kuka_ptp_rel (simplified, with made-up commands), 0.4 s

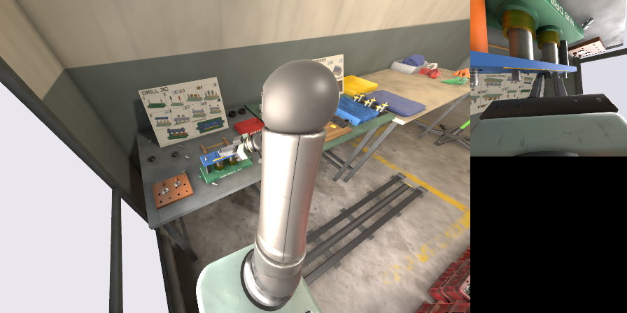R joints 9 14 -21 129 78 67 42, 480 -15 121, 49 71 -50, -83 56 0, 18. Torso joints 406. Base. Head -22 46. Camera 7 120 599, 64 -26 -72, -37 -93 0

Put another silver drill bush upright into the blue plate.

PTP_REL {A1 -3.12, A2 -3.13, A3 0.80, A4 -3.10, A5 -4.14, A6 -3.87, A7 9.32}
